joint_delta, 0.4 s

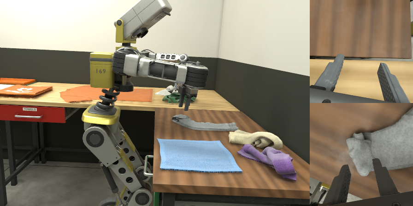R joints 84 24 -88 111 91 -82 56, 343 -5 880, -10 17 -98, 50 -85 -19, 37. L joints 82 79 -82 108 115 -83 -75, 368 291 919, -10 -46 -88, -98 22 0, 55. Torso joints 355. Base. Camera 134 -1266 1184, 5 97 -22, 100 -4 5

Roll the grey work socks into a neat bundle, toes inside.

R416598545472581586344500 L499500499500499501499500 T501 B500500500
